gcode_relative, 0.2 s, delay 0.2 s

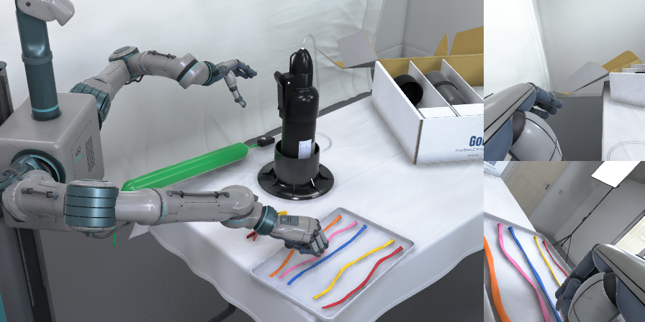R 693 -134 30, 43 2 -90, 90 5 43, 0, tips 22 45 80, 18 50 119, 6 36 87, -9 31 78, -20 32 71. L 466 406 167, 60 22 -77, -13 -92 -37, 93, tips 15 10 122, 21 -104 119, 4 -105 123, -12 -106 119, -28 -101 99. Camera 694 -1348 1007, -12 85 -52, 99 14 1

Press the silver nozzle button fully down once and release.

T1 G91 G1 X-19.7 Y-12.4 Z28.6
